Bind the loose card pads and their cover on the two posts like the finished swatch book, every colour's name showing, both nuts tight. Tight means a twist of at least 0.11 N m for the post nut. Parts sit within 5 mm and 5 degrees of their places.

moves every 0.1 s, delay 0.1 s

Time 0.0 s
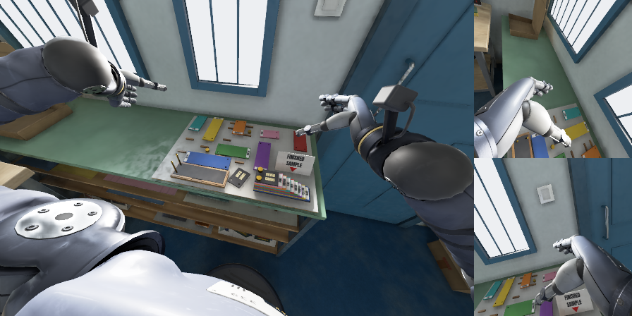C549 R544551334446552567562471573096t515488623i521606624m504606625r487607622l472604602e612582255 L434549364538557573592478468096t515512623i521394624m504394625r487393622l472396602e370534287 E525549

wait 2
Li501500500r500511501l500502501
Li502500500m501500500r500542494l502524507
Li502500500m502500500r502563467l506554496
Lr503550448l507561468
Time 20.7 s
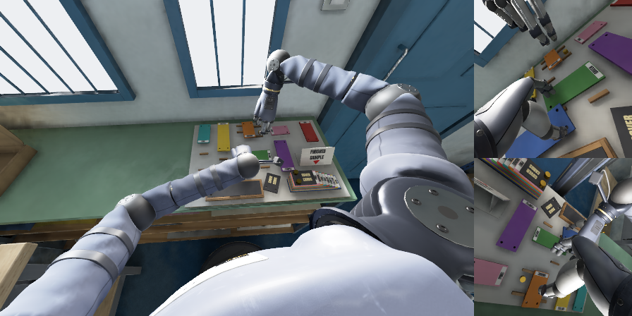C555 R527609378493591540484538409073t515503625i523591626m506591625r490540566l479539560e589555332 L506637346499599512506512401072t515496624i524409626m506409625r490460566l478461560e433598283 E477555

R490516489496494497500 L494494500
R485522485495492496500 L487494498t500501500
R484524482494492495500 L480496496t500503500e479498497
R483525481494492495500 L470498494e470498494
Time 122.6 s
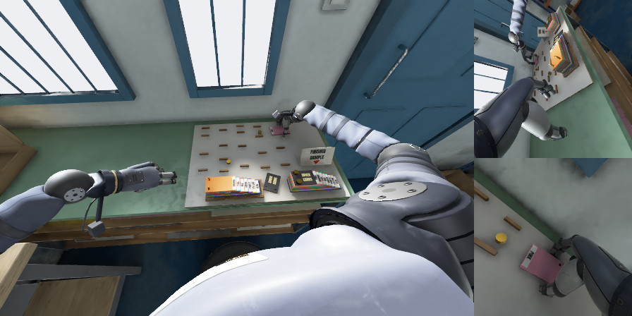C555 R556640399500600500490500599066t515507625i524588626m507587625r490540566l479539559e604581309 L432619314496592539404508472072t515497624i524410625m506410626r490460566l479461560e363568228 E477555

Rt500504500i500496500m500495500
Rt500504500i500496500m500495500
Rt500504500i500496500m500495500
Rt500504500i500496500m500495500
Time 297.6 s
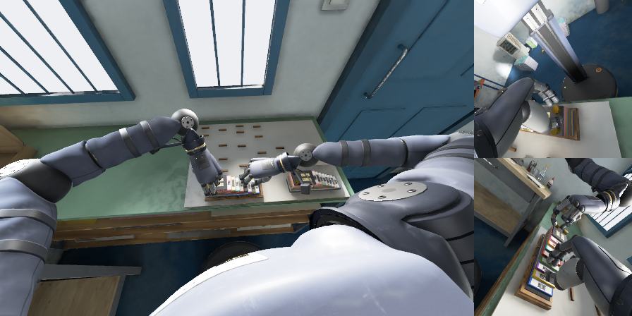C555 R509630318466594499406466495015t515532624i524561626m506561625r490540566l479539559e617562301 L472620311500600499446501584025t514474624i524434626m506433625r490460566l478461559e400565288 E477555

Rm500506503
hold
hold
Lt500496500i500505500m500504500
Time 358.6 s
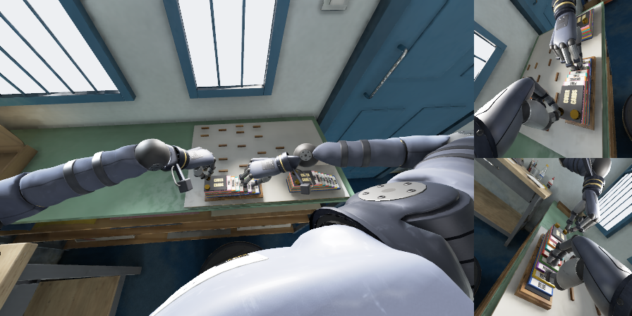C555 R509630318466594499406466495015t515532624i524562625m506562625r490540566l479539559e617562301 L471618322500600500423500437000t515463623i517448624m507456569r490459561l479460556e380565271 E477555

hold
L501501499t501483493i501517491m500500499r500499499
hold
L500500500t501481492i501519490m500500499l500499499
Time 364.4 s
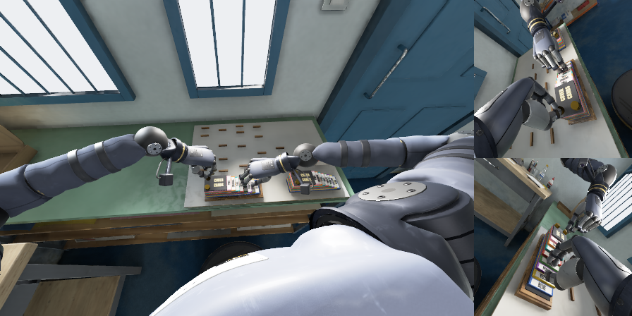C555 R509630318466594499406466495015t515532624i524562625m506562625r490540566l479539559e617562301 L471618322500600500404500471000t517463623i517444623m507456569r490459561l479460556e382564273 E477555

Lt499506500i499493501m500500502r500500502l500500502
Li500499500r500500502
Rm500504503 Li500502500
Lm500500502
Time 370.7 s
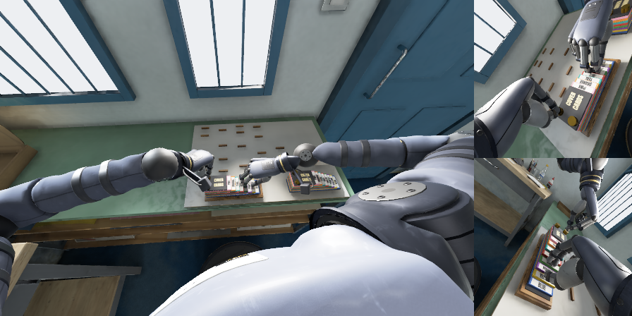C555 R509630318466594499406466495015t515532624i524562625m506562625r490540566l479539559e617562301 L471618322500600500449500414000t510460623i518456623m506455563r490459557l478458551e383570272 E477555

Lt512465480i506524482r499498499
Ri500500501 L502498502t511470482i502510492
Rt500500501m501506503 L502498502t511471483r500499500
R501505499 L501498502
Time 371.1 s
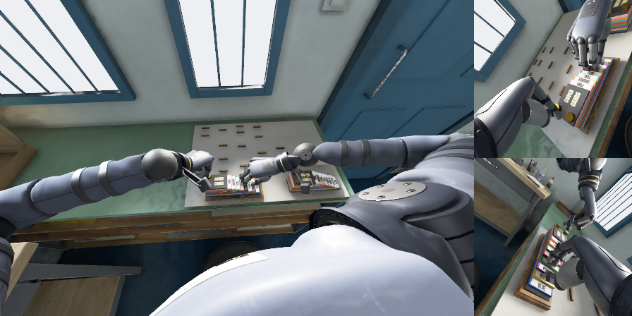C555 R509630319466594499406466496015t515532624i523561625m506561625r490540566l479539559e617562301 L471619321499600500449499414000t509452620i521472614m506455563r490457556l478458551e383570272 E477555

L501498502i503511491
Ri501501500 L501498502
Rm501506502 Lt511473484
hold
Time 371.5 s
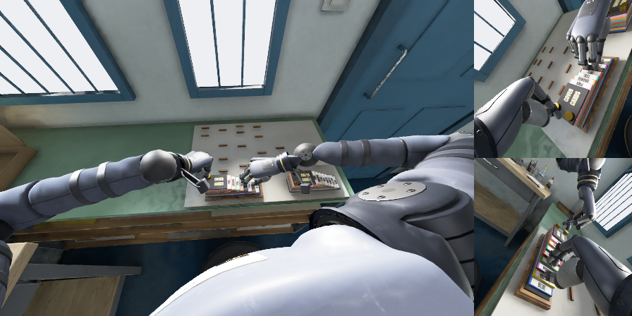C555 R509630319466594499406466496015t515532625i524562625m506562625r490540566l479539559e617562301 L470619320499600500449499414000t509451619i521471614m506455563r490457556l478458551e382570271 E477555

R500504499t500500499
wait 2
Ri500500501 L502498503500502499500
L502498502500503499500
L501498502501504500500
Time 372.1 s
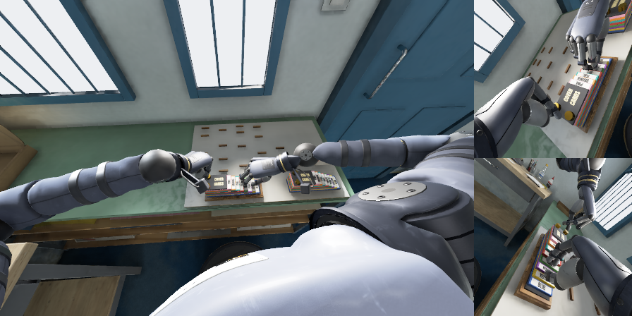C555 R509630318466594499406466496015t515532624i524562626m506562625r490540566l479539559e617562301 L470619320500600499448499415000t509451619i521471614m506455563r490457556l478458551e382570271 E477555

Rt500500501i500501500 L501498503501504500500
L502498503501504499500
L501498502501504499500
Rm500505502 L501498502501504500500
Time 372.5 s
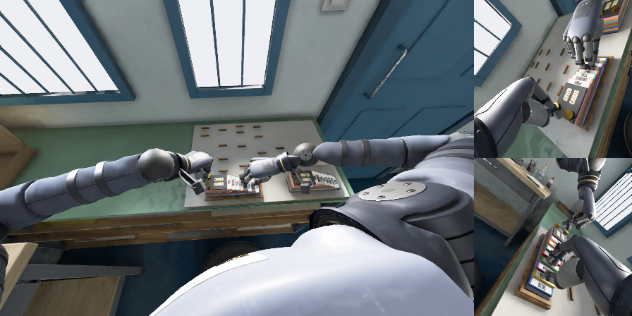C555 R509630318466594499406466496015t515532625i524562626m507562625r490540566l479539559e617562301 L470619320500600500444499417000t509451619i521471614m506455563r490457556l478458551e381569271 E477555

Ri499500500 L502498502501505500500
L502498503500505500500
L501498503500504499500
L501498502501504499500
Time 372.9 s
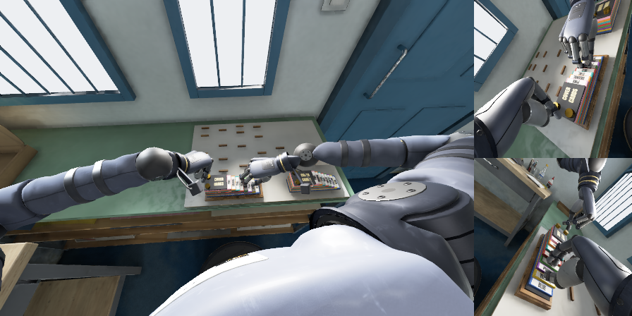C555 R509630318466594499406466496015t515532625i523562626m506562625r490540566l479539559e617562301 L470619320499600499439499421000t509450619i521471614m506455563r490457556l478458551e381568270 E477555

L501498502501504499500
Ri501500500 L502498502500504500500
Rm501505502 L502498503500504500500
Rt500500499 L502498503501505499500
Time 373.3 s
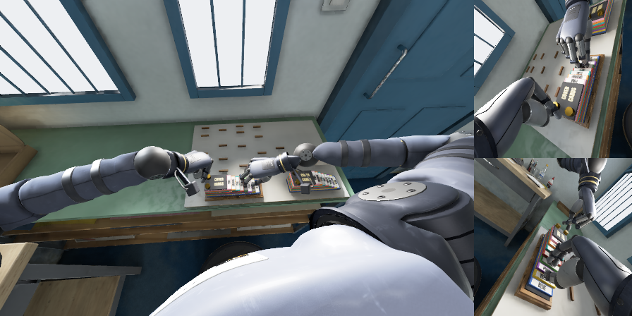C555 R509630318466594499406466496015t515532625i523562626m506562625r490540566l479539559e617562301 L470619320499600499435499424000t509449619i521471614m506455563r490457556l478458551e380568270 E477555

R500505500 L502498502501505499500
L501499502501504500500
R501504500m501505502 L502499502501504500500
Ri500501500 L502498503500504499500
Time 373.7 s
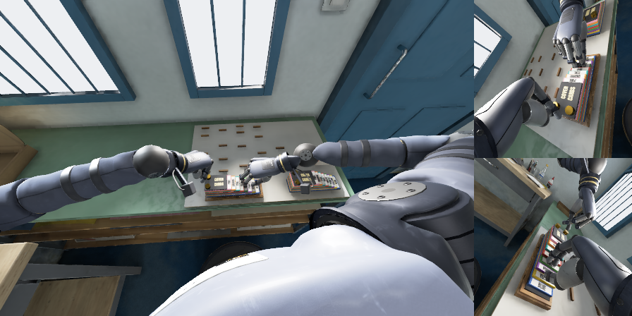C555 R509630318466594499406466496015t515532624i524562625m506562625r490540566l479539559e617562301 L470619320499600500430499429000t509449619i521472614m506455563r490457556l478458551e380567270 E477555

L501498503500504499500
R500504499m500504502 L501499502501504499500
Rt500500501 L502499502501504500500t510476486
L502498502500505500500
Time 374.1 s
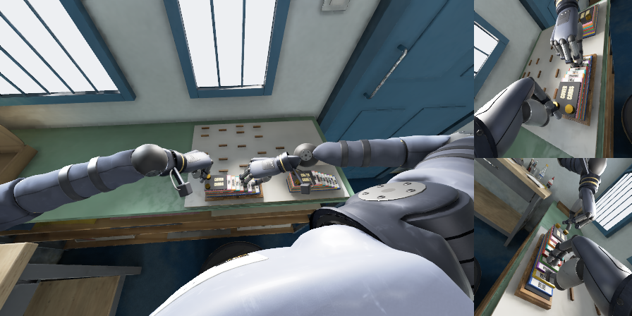C555 R509630318466594499406466496016t515532624i524562625m506562625r490540566l479539559e617562301 L469619320500600500426500433000t509449618i521472614m506455563r490457556l478458551e379566269 E477555

L502498502500505499500
L502499502501504499500
L502499502501504500500
L502499502500504500500
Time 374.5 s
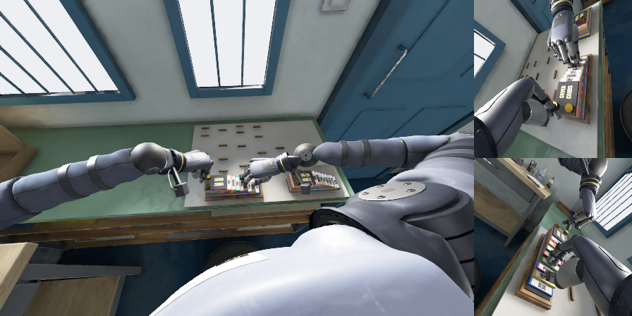C555 R509630318466594499406466496015t515532625i524562625m506562625r490540566l479539559e617562301 L469619319499600500422500437000t509449619i521472614m506455563r490457556l478458551e379565269 E477555

Rt500500499i499500500 L502499502500503499500
R500504500
R500505500i500499500
Ri501500500
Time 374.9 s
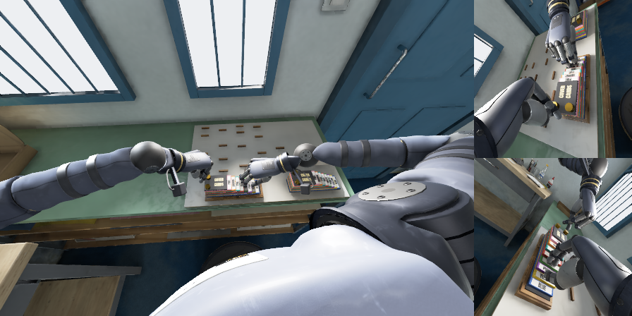C555 R509630318466594499406466495015t515532624i523562625m506562625r490540566l479539559e617562301 L469619319500600500420499440000t509448619i521472614m506455563r490457556l478458551e379565269 E477555

hold
Lt510481489i502507495m500500501r500501501l500500501
Lt507499499i498488505m500502503r500500503l501502502
Lt504521505i495469510m500500506r500503506l501501504
Lt503528506i494460510m500500506r500502505l500502504
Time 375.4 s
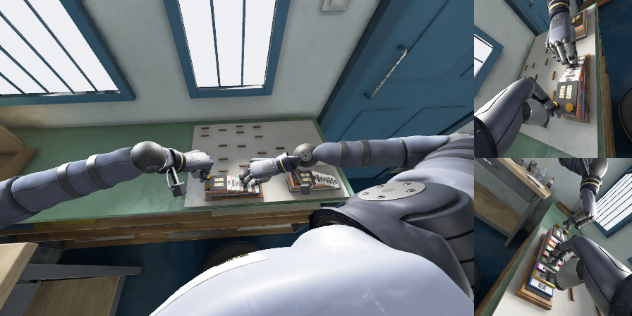C555 R509630318466594499406466495015t515532624i524562625m506562625r490540566l479539559e617562301 L470619319500600500420500440000t510450619i520467616m506456565r490457558l478459552e379565269 E477555

L501499501500501500500t504526505i495464509m500500506r500501503l500501503
Lt506518503m500501505r500500502
Li498485502r500500502l501500502
Lt502502500i500496500m500500502r500500502
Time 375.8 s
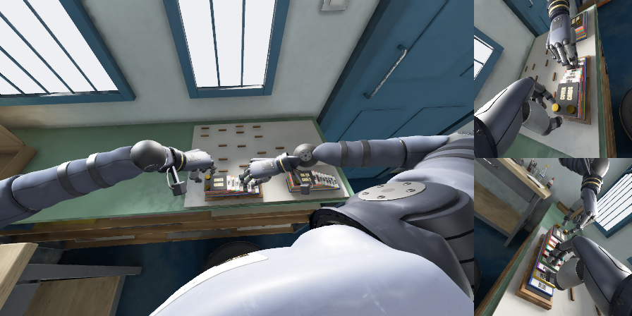C555 R509630318466594499406466495016t515532624i524562625m506562625r490540566l479539559e617562301 L470619320500600500420500440018t514477624i515430626m507457573r490459563l478460556e379565270 E477555

Li500500499r500500502l500500502
Li500502500r500500502l500500502
Li500501500
L499500501
hold
hold
R500504500
Rm500503502
Rt500500501m500503503
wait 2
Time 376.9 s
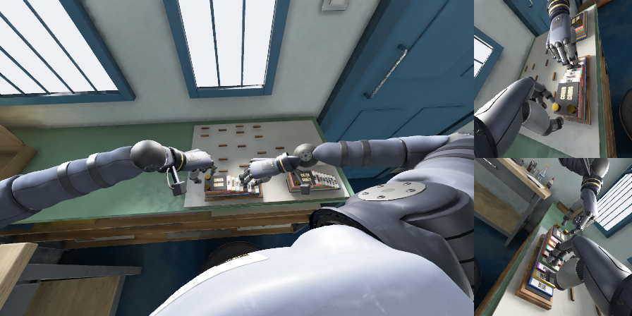C555 R509630318466594499406466495015t515532624i524562625m506562625r490540566l479539559e617562301 L470619320500600500420500440020t515478624i515428625m507457574r490459566l478461559e379565270 E477555

hold
Rm500504502
R500504501
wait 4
L500500500500503500500
L500500500500505500500
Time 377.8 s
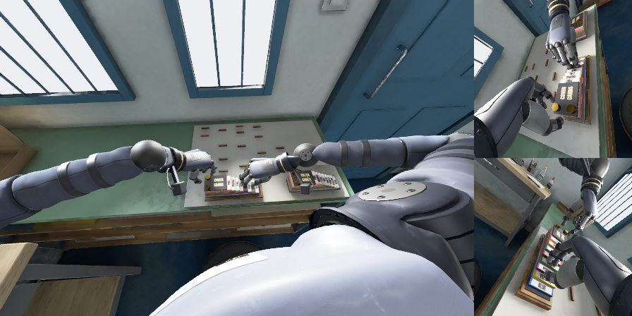C555 R509630318466594499406466495015t515532625i524562625m506562626r490540566l479539559e617562301 L470619320500600500419500441020t515478624i515428625m507457574r490459566l478461559e379565270 E477555

L500501501500506500500
R500505500m500504501 L499501501500507500500
L499500501500507500500
L499500501500507500500
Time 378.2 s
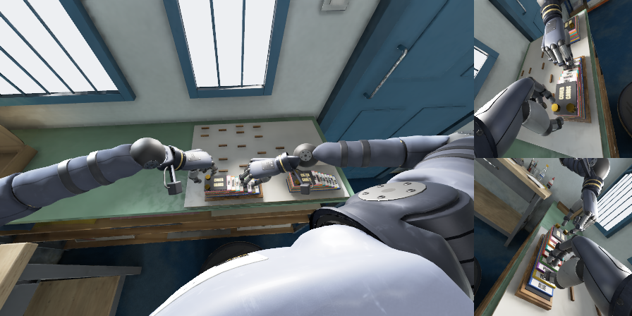C555 R509630318466594499406466495015t515532625i524562625m506562625r490540566l479539559e617562301 L470619320500600500414500449020t515478624i515428625m507457574r490459566l478461559e379564270 E477555

L500500500500507500500
Rt500500499 L500500500500507500500
L499500501500507500500
Rm501504502 L499500501500506500500
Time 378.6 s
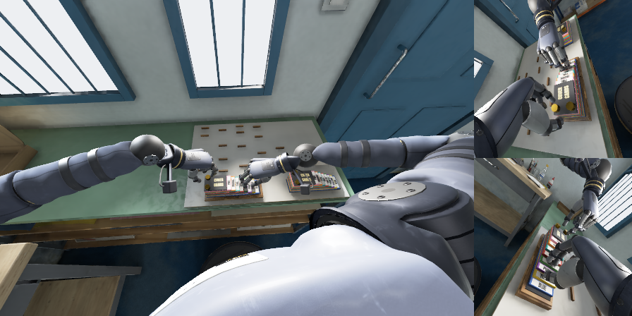C555 R509630318466594499406466495015t515532624i524562625m506562625r490540566l479539559e617562301 L470619320500600500409500458020t515478624i515428625m507457574r490459566l478461559e379563270 E477555

L500500500500506500500
L500500500500506500500
L499500501500504500500
R500504500
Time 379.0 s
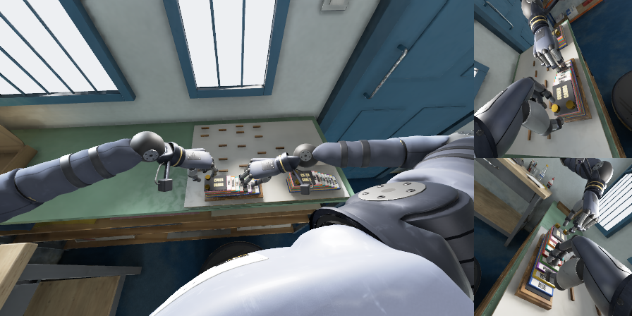C555 R509630318466594499406466495015t515532624i524562625m507562625r490540566l479539559e617562301 L470618320500600500406500466020t515478624i515428625m507457574r490459566l478461559e380563271 E477555

Rt500500501m500504503 L500501500
hold
Lt500497500i500504500
Lt500496500i500505500
Li500505500
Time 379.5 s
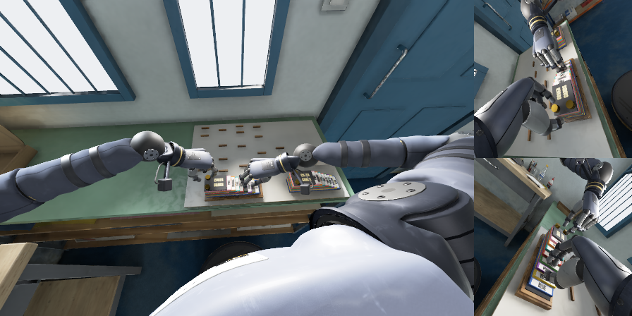C555 R509630318466594499406466495015t515532625i524562625m506562625r490540566l479539559e617562301 L470619320500600500406500467018t515476624i515430625m507457574r490459566l478461559e380563271 E477555

Lt500496500i500505500
Rt500500499 Li500505500
Lt500497500i500501500
Lt500497500
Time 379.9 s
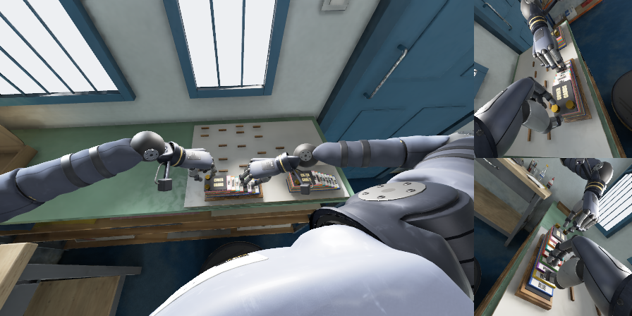C555 R509630318466594499406466495015t515532624i524562625m506562625r490540566l479539559e617562301 L470619320500600500406500467012t515472624i515434626m507457574r490459566l478461559e380563271 E477555

Lt500496500i500499499
hold
Lt500497500
Lt500497500i500499500
Lt500497500
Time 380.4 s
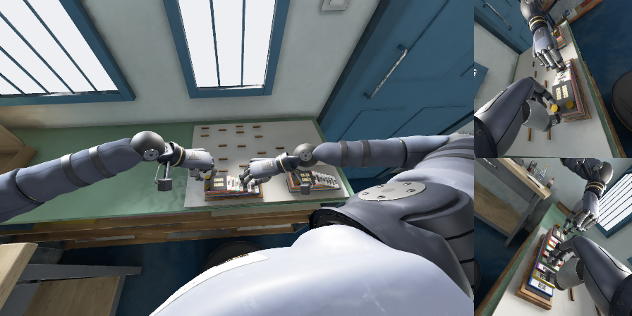C555 R509630318466594499406466495015t515532624i524562625m506562625r490540566l479539559e617562301 L470619320500600500406500467008t515468624i515433625m507456574r490459566l478461559e380563271 E477555

Lt500497500i500499500
Lt500497500
Lt500497500i500499500
Lt499497500
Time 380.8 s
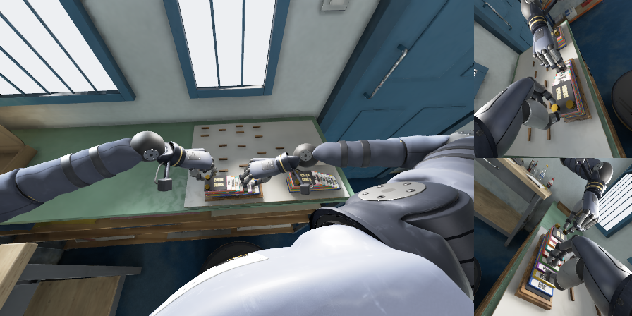C555 R509630318466594499406466495015t515532624i524562625m506562625r490540566l479539559e617562301 L470619320500600500406500467005t516464624i515432625m507456574r490459566l478461559e380563271 E477555

Lt499497500
Lt500497500i500499500
Lt500497500
Lt500497500
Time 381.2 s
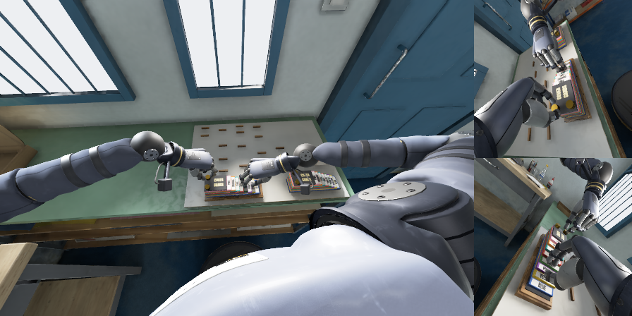C555 R509630318466594499406466495015t515532624i524562625m506562625r490540566l479539559e617562301 L470619320500600500406500467002t515461624i515432625m507456574r490459566l478461559e380563271 E477555

Lt500501500
Lt501492497i501509498m500500499r500500499l501500499
Lt500494498i500507499m500500498r500500498
Rm500505502 Li500506499m500500498l500500498
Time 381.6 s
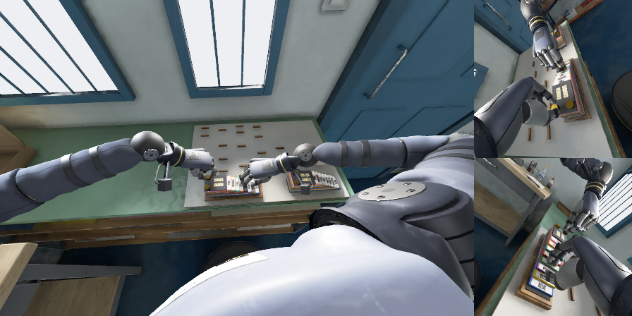C555 R509630318466594499406466495015t515532624i524562625m506562625r490540566l479539559e617562301 L470619320500600500406500467000t516456623i516435624m507456573r490459565l479461559e380563271 E477555

Lt500498499m500500498r500500498
Lt500497499i500504499m500500498r500500498l500500498
Lt501495498i501505499m500500497r500500498
Lt501494498i501506499r500499498l501499498
Lt501493497i501507498m500500498r500499498
Lt501492497i501508498
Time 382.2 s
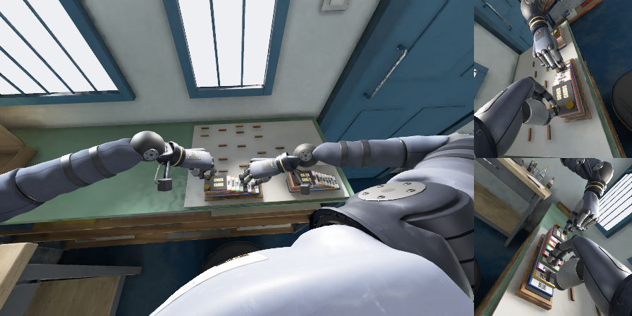C555 R509630318466594499406466495015t515532624i524562625m506562625r490540566l479539559e617562301 L470618320500600501406500467000t516454623i516438624m507456569r490459561l479460555e380563271 E477555

Lt501490496i501509497m500500499l500500499
Lt501489496i501510497m500500499r500500499
Rt500500501m500504503 Lt501488495i502511496m500500498
Lt501487495i502513496r500500499l500500499
Lt501486494i502514495
Lt501485493i502515495
Lt502484492i503516494
Lt502483492i503517494
Lt502482491i503518493
hold
L500500500t502480490i503520492
Lt502479489i503521491r500499499
hold
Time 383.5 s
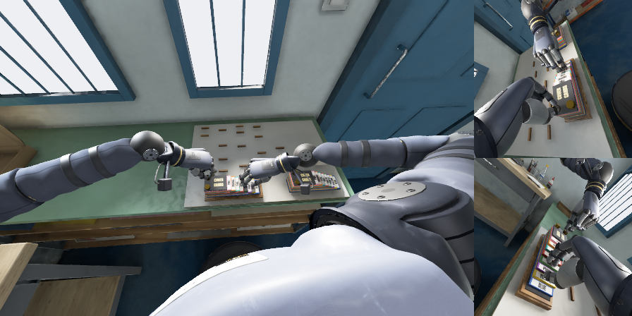C555 R509630318466594499406466495015t515532625i524562625m506562625r490540566l479539559e617562301 L470618320500600501406500466000t517453623i517438624m507456566r490458559l478460553e380563271 E477555

Lt502477488i503523490
Rt500500499
Rm501505502 Lt502475487i502525489m500499499l500499499
Lt502475486i500525488r500500499
L500500502t504475485
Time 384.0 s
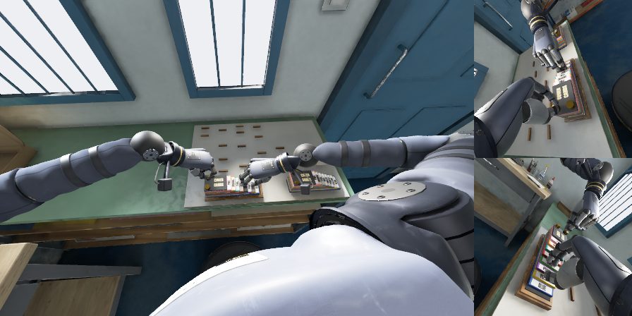C555 R509630318466594499406466495015t515532624i524562625m506562625r490540566l479539559e617562301 L470619319499600500406499467000t515452622i522444623m507456566r490458559l478459553e380563271 E477555

Lm500500499
L500500501t504508504i495491504m499501509r500502508l501502507
R500504500 Li496489505
Rm500504502 Li496492504
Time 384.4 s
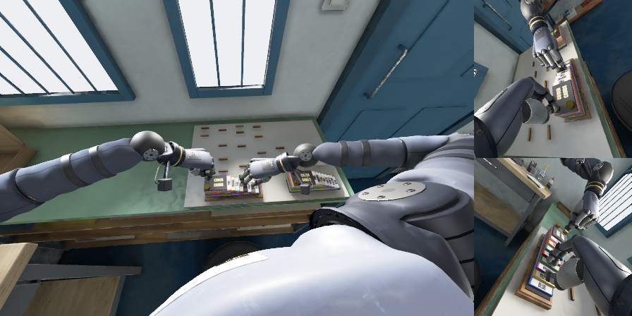C555 R509630318466594499406466495016t515532624i524562625m507562625r490540566l479539559e617562301 L470618319500600500406500467000t510446619i519449621m506455566r490459560l479459554e380563271 E477555

Li498496502m500500503
Li499498503
Lt505503501i499498502
Lt503514500i498487502
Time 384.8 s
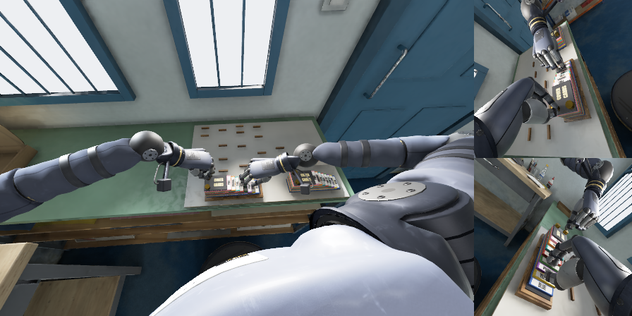C555 R509630318466594499406466495016t515532624i524562625m506562625r490540566l479539559e617562301 L470618319500600500406500467000t512458625i517446624m506456574r490460566l479461559e380563271 E477555

Lt502519500i497477500
Li498474500
R500505500 Li498478499
Li500497500
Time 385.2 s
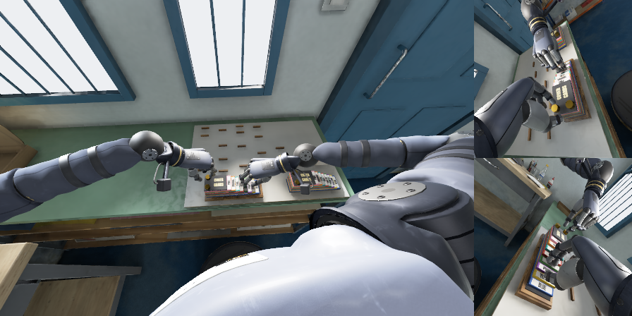C555 R509630318466594499406466495015t515532624i524562625m506562625r490540566l479539559e617562301 L470618319500600500406500467017t515475625i515428625m506456574r490460566l479461559e380563271 E477555

Rm500504503 Li500506501
R500504500 Li501508501
hold
hold
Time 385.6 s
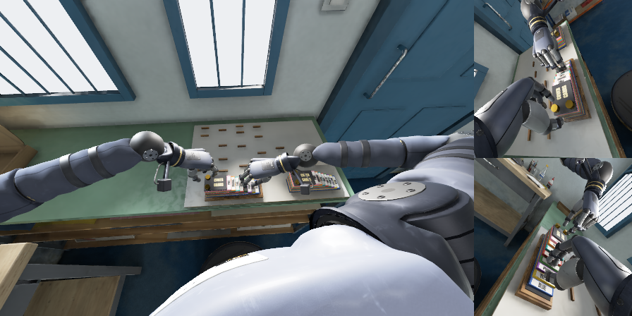C555 R509630318466594499406466495015t515532624i524562625m506562625r490540566l479539559e617562301 L470618319500600500406500467021t515478625i515426625m506457574r490460566l479461559e380563271 E477555

hold
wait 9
L500501501500497500500
L500501501500493500500
L499500500500492500500
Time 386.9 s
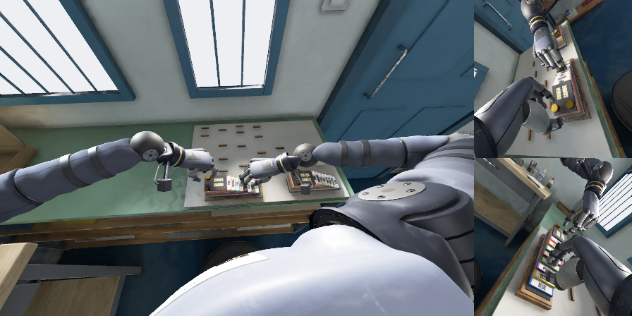C555 R509630318466594499406466495015t515532624i524562625m506562625r490540566l479539559e617562301 L470618320500600500406500465021t515478625i515428625m506457574r490460566l479461559e380563271 E477555

L499500500500492500500
L500500500500492500500
L500500501500493500500
L499500501500493500500
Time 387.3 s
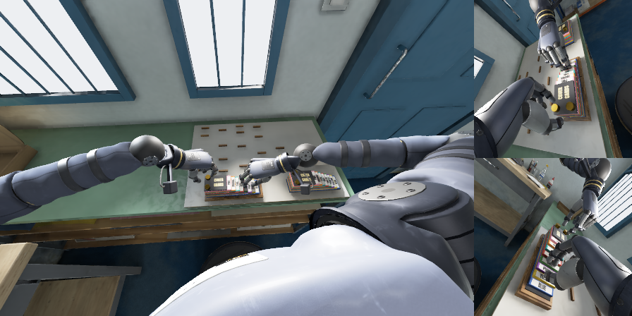C555 R509630318466594499406466495015t515532624i524562625m506562625r490540566l479539559e617562301 L470618319500600500411500454021t515478625i515428625m506457574r490460566l479461559e379564270 E477555

L499501500500492500500
L499501500500492500500
L500500501500492500500
Rm500505502 L500500501500492500500
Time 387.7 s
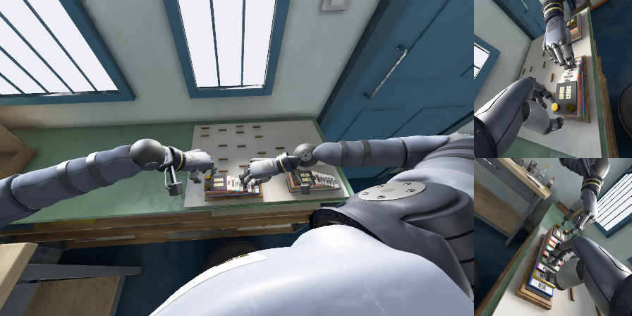C555 R509630318466594499406466495015t515532624i524562625m506562625r490540566l479539559e617562301 L470619319499600500417500444021t515478625i515428625m506457574r490460566l479461559e379564269 E477555

L500500500500493500500
L499500500500496500500
hold
hold
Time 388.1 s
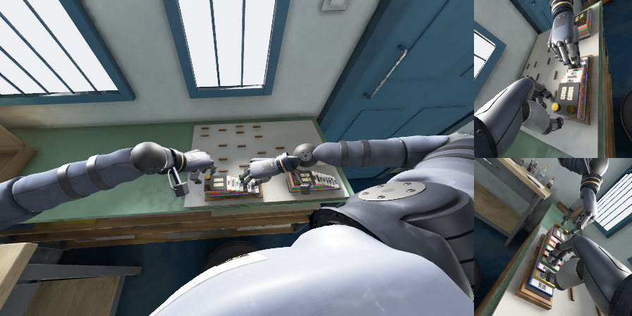C555 R509630318466594499406466495016t515532624i524562625m506562625r490540566l479539559e617562301 L470618319499600500423500436021t515478625i515428625m506457574r490460566l479461559e379566269 E477555

hold
L500498501
L500495500500501499500
L501494497500507499500
L501495493500514500500
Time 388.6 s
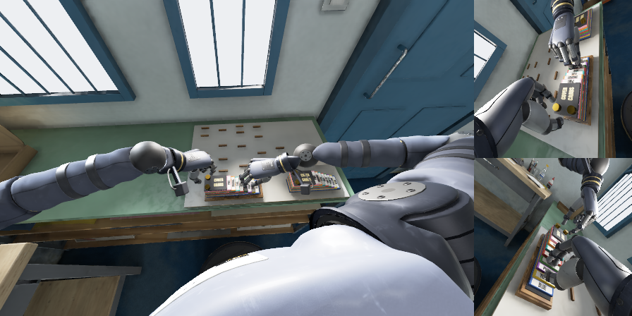C555 R509630318466594499406466495016t515532624i524562625m506562625r490540566l479539559e617562301 L470617319500600500422500437021t515478625i515428625m506457574r490460566l479461559e379565269 E477555

Rm501504502 L502497490500520500500
L503499488499523500500
L503501489499523500500e502496504
L503503491500520500500e502497504
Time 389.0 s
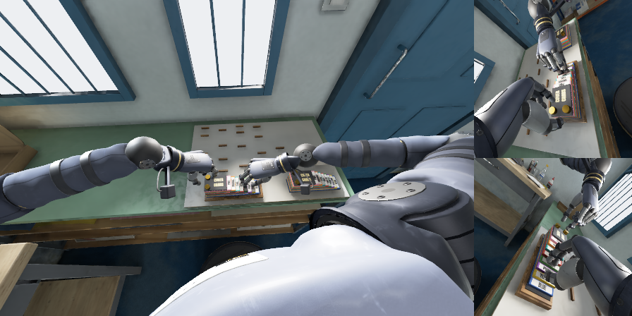C555 R509630318466594499406466495015t515532624i524562625m506562625r490540566l479539559e617562301 L471616315500600500408500460021t515478625i515428625m506457574r490460566l479461559e378563269 E477555

Rm500504503 L502506494500513499500
L500508497500506500500
L499508499500502500500
L499507500
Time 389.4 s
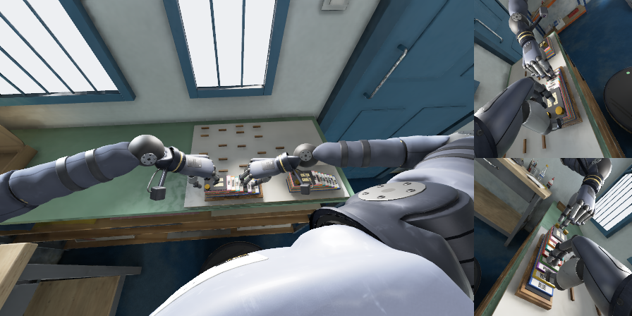C555 R509630318466594499406466495015t515532624i524562625m506562625r490540566l479539559e617562301 L472618312500600500402500480021t515478625i515428625m506457574r490460566l479461559e379563270 E477555

L500506500
L500505501
hold
hold
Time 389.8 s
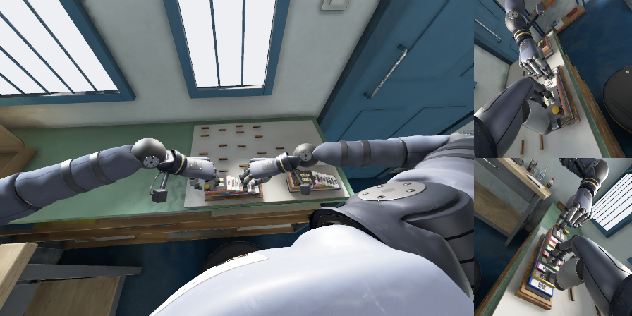C555 R509630318466594499406466495015t515532624i524562625m506562625r490540566l479539559e617562301 L472620312500600500402500480021t515478625i515428625m506457574r490460566l479461559e379564270 E477555

L499500500
hold
Lt501494499i500504500
Li500505500
Lt500494500
Li500505500
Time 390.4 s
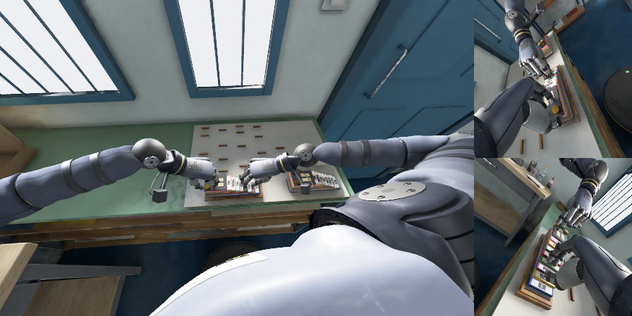C555 R509630318466594499406466495015t515532624i524562625m506562625r490540566l479539559e617562301 L472620312500600500402500480014t515473624i516432625m506457574r490460566l479461559e379564270 E477555

Lt500497500i500505500
Lt500496500i500505500
Lt500495500i500505500
Li500505500
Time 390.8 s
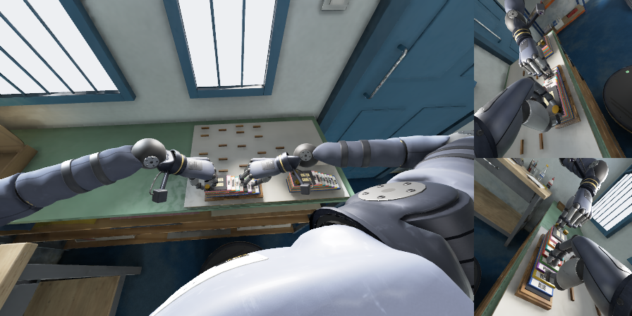C555 R509630318466594499406466495015t515532624i524562625m506562625r490540566l479539559e617562301 L472620312500600500402500480007t515469625i516437626m506457574r490460566l479461559e379564270 E477555

Lt500501500i500506500
Rm500505502 Lt500496499i500504499
R500505500 Lt501489497i502509497m500500498r500500498l500500499
Lt502482494i503514494m500500497r500500497l500500497
Lt502481493i503516493m500500497
